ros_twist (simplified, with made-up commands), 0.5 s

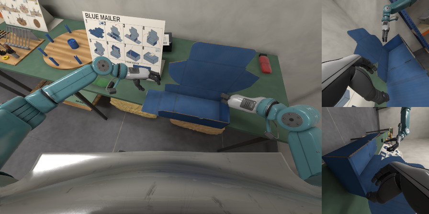R 390 -311 914, 64 -20 -74, 31 95 2, 30, tips 15 24 125, 22 69 125, 4 69 125. L 477 52 902, 8 -36 -93, -19 91 -37, 71, tips 15 -4 124, 21 -90 125, 4 -90 126. Base. Head 0 63. Camera 122 0 1368, 45 0 -89, 0 -100 0

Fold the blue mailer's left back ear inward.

right_twist: {linear: {x: -0.003, y: 0.059, z: -0.008}, angular: {x: 0.31, y: 0.38, z: -0.53}}
right_gripper: {position: 0.030}
right_thumb: {thumb_x: 0.000, thumb_y: 0.000, thumb_z: 0.000}
right_index: {index_x: 0.000, index_y: 0.000, index_z: 0.000}
right_middle: {middle_x: 0.000, middle_y: 0.000, middle_z: 0.000}
left_twist: {linear: {x: 0.000, y: 0.000, z: 0.000}, angular: {x: 0.00, y: 0.00, z: 0.00}}
left_gripper: {position: 0.071}
left_thumb: {thumb_x: 0.000, thumb_y: 0.000, thumb_z: 0.000}
left_index: {index_x: 0.000, index_y: 0.000, index_z: 0.000}
left_middle: {middle_x: 0.000, middle_y: 0.000, middle_z: 0.000}
cmd_vel: {linear: {x: 0.000, y: 0.000}, angular: {z: 0.000}}
head: {pan: 0.00, tilt: 0.00}
